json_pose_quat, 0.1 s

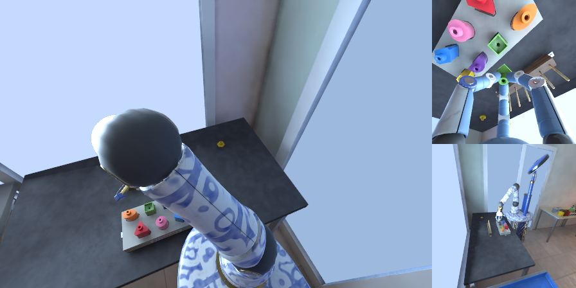R 430 199 162, 6 -2 -100, 98 19 6, 11, tips 0 -15 146, 11 6 145, -11 6 145. Base. Camera 10 116 802, 59 -30 -75, -45 -89 0
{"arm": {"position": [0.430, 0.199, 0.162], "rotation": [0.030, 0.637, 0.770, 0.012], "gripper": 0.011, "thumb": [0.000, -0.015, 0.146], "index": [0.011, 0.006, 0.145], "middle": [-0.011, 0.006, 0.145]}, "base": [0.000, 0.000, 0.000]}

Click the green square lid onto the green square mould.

{"arm": {"position": [0.400, 0.220, 0.138], "rotation": [0.026, 0.645, 0.764, 0.011], "gripper": 0.000, "thumb": [0.000, -0.003, 0.140], "index": [-0.002, -0.003, 0.137], "middle": [0.003, -0.002, 0.137]}}
